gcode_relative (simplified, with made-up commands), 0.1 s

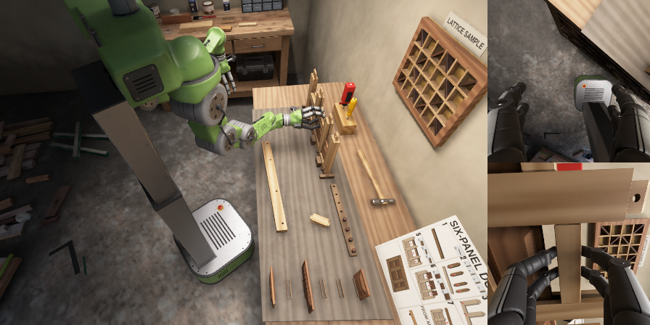R 673 -154 177, 81 -58 2, -3 0 100, 27, tips 18 -21 146, 18 22 146, -18 23 146, -18 -20 146. L 425 316 230, 0 0 -100, 0 -100 0, 126, tips 18 74 147, 18 -74 147, -18 -74 147, -18 74 147. Base. Camera -100 -702 989, 31 54 -78, 81 -58 -8

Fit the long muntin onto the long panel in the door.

T1 G91 G1 X0.0 Y0.0 Z0.0 A0.0 B0.0 C0.0 S30.8
T1 M100 (index) 0.0 1.6 -0.5
T1 M100 (middle) 0.0 1.2 -0.4
